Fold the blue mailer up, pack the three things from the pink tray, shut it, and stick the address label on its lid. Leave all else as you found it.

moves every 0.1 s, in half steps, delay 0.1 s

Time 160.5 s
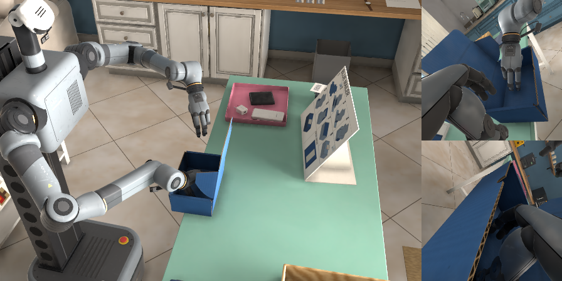C540 R487800531543590496524493597066t513505623i527587624m506588624r487541566e392741458 L487763582502598482466518592056t517489624i527417625m506417625r487460567e416732673

L563438508470440561500
L579438490468442556500
L587440476467444550500
L590442471466446547500
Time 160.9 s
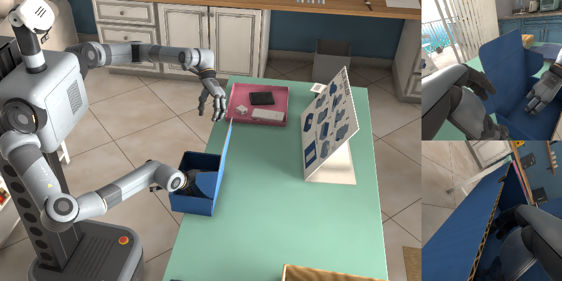C540 R487800531543590496524493597066t513505623i527587624m506588624r487541566e393741458 L499748582474585455424511564056t517489624i527417625m506417625r487460567e421730670

L588446467466446545500
L579454455468448541500
L563470443473456537500
L533496431484472523500
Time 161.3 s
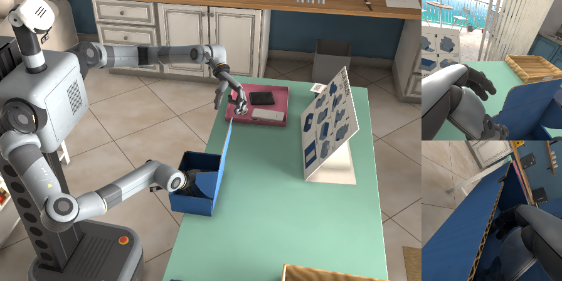C540 R487800531543590496524493597066t513505623i527587624m506588624r487541566e393741458 L515735573473562426405493529056t517489624i527417625m506417625r487460567e431730662

L507522424495488509500
L490534421
L487534429
L495524455
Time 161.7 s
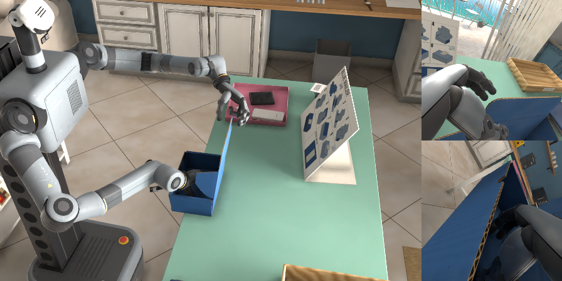C540 R487800531543590496524493597066t513505623i527587624m506588624r487541566e393741458 L515738557475557422403488521056t517489624i527417625m506417625r487460567e435733655

hold
hold
L507506500499500502500
hold
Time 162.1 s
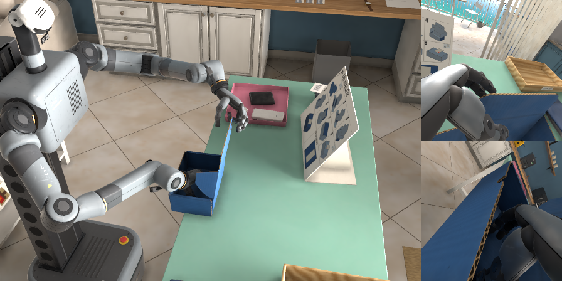C540 R487800531543590496524493597066t513505623i527587624m506588624r487541566e393741458 L514740553476557422403488521056t517489624i527417625m506417625r487460567e436735653

Lt500498500i500503500m500503500
Lt500496500i500505500m500505500
Lt500495500i500505500m500505500
Lt500496500i500505500m500506500
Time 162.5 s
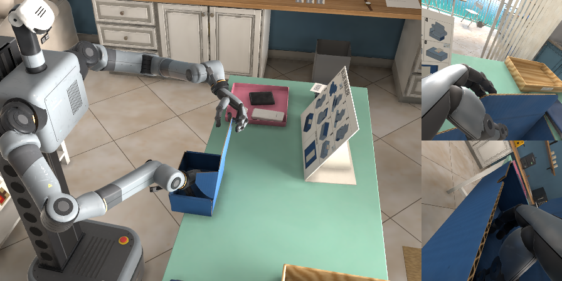C540 R487800531543590496524493597066t513505623i527587624m506588624r487541566e393741458 L514740553476557421403488521050t517487624i527421625m506420625r487460567e436735653

Lt500496500i500505500m500506500
Lt500496500i500505500m500506500
Lt500496500i500505500m500506500
Lt500496500i500505500m500506500
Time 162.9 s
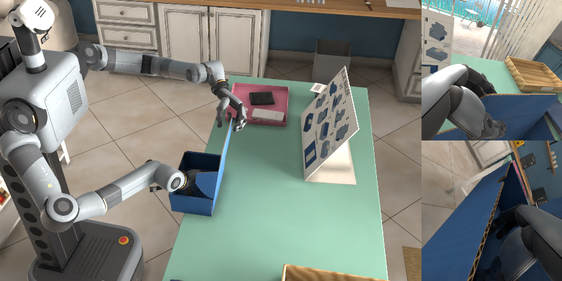C540 R487800531543590496524493597066t513505623i527587624m506588624r487541566e393741458 L514740553476557421403488521040t517482624i526426625m506427625r487460567e436735653

Lt500496500i500505500m500506500
Lt500495500i500505500m500506500
Lt500495500i500505500m500506500
Lt500495500i500505500m500506500
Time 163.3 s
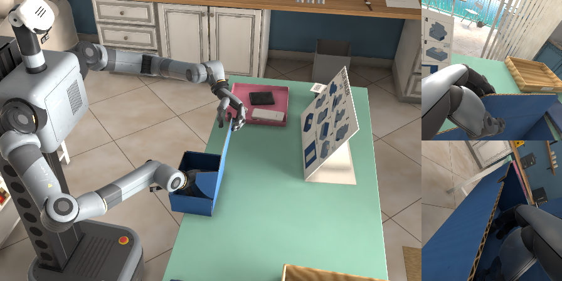C540 R487800531543590496524493597066t513505623i527587624m506588624r487541566e393741458 L514740553476557421403488521026t517477624i525433625m506435625r487460567e436735653

Lt500495500i500505500m500506500
Lt499495500i500505500m500506500
Lt499494500i500505500m500506500
Lt500494500i500505500m500506499
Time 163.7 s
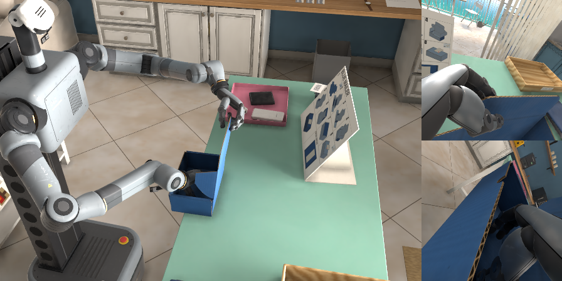C540 R487800531543590496524493597066t513505623i527587624m506588624r487541566e393741458 L514740553476557421403488521014t517471624i525439625m506443625r487460567e436735653

Lt500494500i499505500m500505499
Lt500494500i499505500
Lt500494500i499506500m500502500
Lt501493498i500503499m500503499r500500499
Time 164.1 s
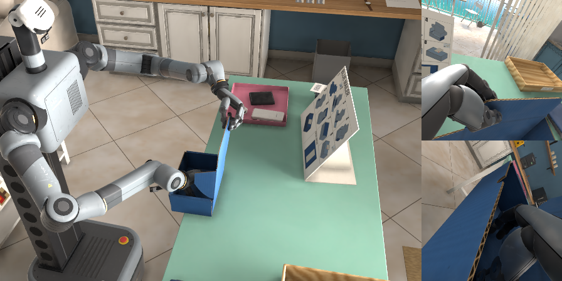C540 R487800531543590496524493597066t513505623i527587624m506588624r487541566e393741458 L514740553476557421403488521002t517465624i524445625m506447625r487460567e436735653

Lt502483493i499507496m500509495r500500497
Lt504473487i499512493m500515491
Lt504472486i499513493m500516490r500500497
Lt504472487m500516491r500500497
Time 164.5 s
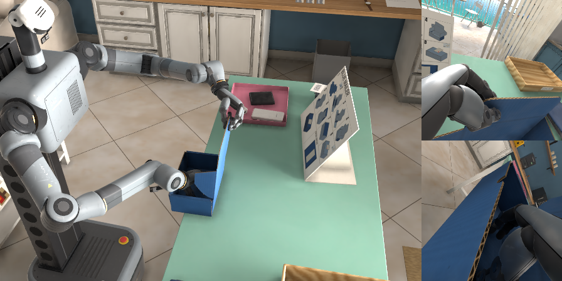C540 R487800531543590496524493597066t513505623i527587624m506588624r487541566e393741458 L514740553476557421403488521000t517461623i524448624m506448624r487460564e436735653

Li499513495r500500497
Lm500516491r500500497
Lr500500497
L506506501499500497500
L502508501495500474500r500499497
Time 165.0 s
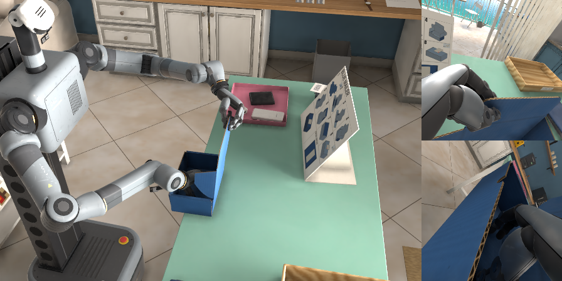C540 R487800531543590496524493597066t513505623i527587624m506588624r487541566e393741458 L514740553476557421403488521000t516461623i524448624m506448624r487460561e436735653

L498512503489498449500
L493516503488498436500
L495520504487500433500i499514493r500499499
L498524503486500435500
